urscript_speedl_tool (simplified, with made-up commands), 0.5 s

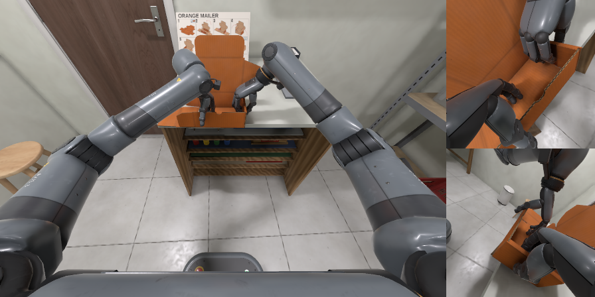R 86 385 526, 3 100 1, -100 3 5, 6, tips 17 37 123, 25 58 124, 6 59 123, -14 61 120. L -68 398 500, -5 96 -28, -25 -28 -93, 78, tips 17 2 124, 28 -93 124, 6 -93 124, -16 -86 121. Base. Head 0 50. Camera 1228, 0 76 65, 100 0 0

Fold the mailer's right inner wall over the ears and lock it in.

right: speedl(in_tool([0.000, 0.001, 0.000, 0.06, 0.01, 0.00]), a=5)
right: rq_move(255)
right: set_thumb([0.000, -0.003, 0.001])
right: set_index([0.000, 0.003, 0.000])
right: set_middle([0.000, 0.002, 0.001])
right: set_ring([0.000, 0.002, 0.000])
left: speedl(in_tool([0.000, 0.000, 0.000, 0.00, 0.00, 0.00]), a=5)
left: rq_move(52)
left: set_thumb([0.000, 0.000, 0.000])
left: set_index([0.000, 0.000, 0.000])
left: set_middle([0.000, 0.000, 0.000])
left: set_ring([0.000, 0.000, 0.000])
set_base([0.000, 0.000, 0.000])
set_head([0.00, 0.00])
